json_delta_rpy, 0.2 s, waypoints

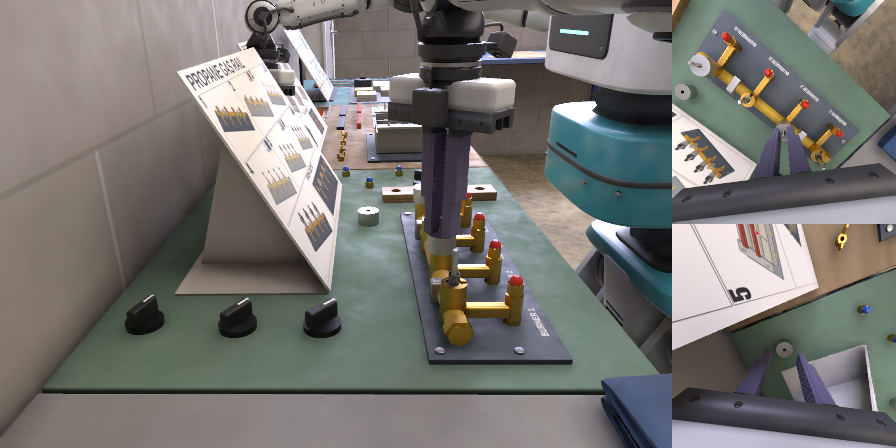R 635 -273 56, 6 10 -99, -87 50 0, 47. L 340 184 83, 1 0 -100, -75 67 -1, 13. Base. Camera 431 757 316, 5 -93 -37, -100 -4 -3

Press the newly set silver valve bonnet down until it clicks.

{"right": {"position": {"x": 0.7, "y": 0.4, "z": -0.8}, "rotation": {"roll": 0.0, "pitch": 0.1, "yaw": 0.0}}, "left": {"position": {"x": -0.3, "y": -0.3, "z": -12.5}, "rotation": {"roll": 0.1, "pitch": 0.5, "yaw": 0.0}}, "base": {"forward": -0.1, "left": 0.0, "turn_left": 0.0}}
